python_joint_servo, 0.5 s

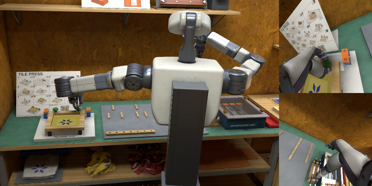R joints 91 33 -67 97 -119 95 -124, 612 -125 406, 0 0 -100, 100 0 0, 96, tips 15 -12 123, 21 106 124, 4 106 125, -13 107 122, -28 104 102. L joints 20 76 -36 87 44 -52 62, 513 600 97, 0 0 -100, -76 -65 0, 28, tips 17 -25 124, 24 -68 125, 5 -68 125, -10 -43 56, -22 -42 51. Torso joints 821. Base. Camera -1191 162 869, 93 3 -36, 4 -100 4
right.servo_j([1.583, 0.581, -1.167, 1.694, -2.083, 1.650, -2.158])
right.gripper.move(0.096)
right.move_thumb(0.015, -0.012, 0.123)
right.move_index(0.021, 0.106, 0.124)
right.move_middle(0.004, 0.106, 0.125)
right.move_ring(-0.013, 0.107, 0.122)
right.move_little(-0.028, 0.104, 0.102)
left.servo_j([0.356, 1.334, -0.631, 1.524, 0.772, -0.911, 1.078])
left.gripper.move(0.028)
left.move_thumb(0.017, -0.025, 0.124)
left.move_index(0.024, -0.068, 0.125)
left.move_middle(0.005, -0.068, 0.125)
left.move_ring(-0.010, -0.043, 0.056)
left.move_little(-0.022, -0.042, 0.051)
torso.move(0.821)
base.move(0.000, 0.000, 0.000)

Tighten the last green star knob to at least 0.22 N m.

left.servo_j([0.360, 1.332, -0.629, 1.527, 0.767, -0.923, 1.084])
left.gripper.move(0.033)
left.move_thumb(0.016, -0.022, 0.124)
left.move_index(0.023, -0.072, 0.125)
left.move_middle(0.005, -0.071, 0.125)
left.move_ring(-0.010, -0.043, 0.055)
